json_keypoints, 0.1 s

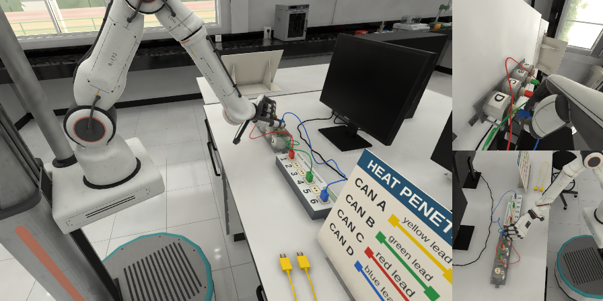R 726 -40 122, 84 -31 -45, 32 95 -4, 7, tips 21 47 176, 22 87 179, 9 64 89, -15 61 79, -31 59 72. Camera 75 -687 590, 42 71 -56, 85 -53 -4
{"arm": {"points": [625.8, -3.6, 176.7, 721.7, -53.2, 122.7, 730.5, -27.6, 121.5], "thumb": [20.9, 46.7, 176.1], "index": [21.8, 86.8, 178.7], "middle": [9.3, 63.5, 88.9], "ring": [-14.6, 61.3, 79.4], "little": [-31.5, 59.4, 72.4]}}

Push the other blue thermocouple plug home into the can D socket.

{"arm": {"points": [626.2, -2.3, 173.4, 722.9, -48.7, 118.7, 729.4, -29.8, 117.8], "thumb": [23.0, 64.0, 170.9], "index": [25.0, 65.6, 171.7], "middle": [9.2, 63.5, 88.8], "ring": [-15.1, 60.9, 79.3], "little": [-30.8, 59.4, 72.6]}}
